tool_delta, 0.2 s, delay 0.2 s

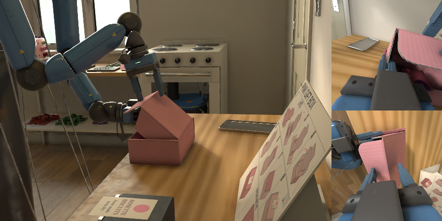R -58 256 1211, 24 97 -6, 94 -24 -23, 62. L -28 341 1290, 98 2 -21, -21 -3 -98, 6. Base. Camera 435, -1 25 97, 100 4 0

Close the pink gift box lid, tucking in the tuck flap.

R499502506503500500501 L501500500500501500494 B500500500
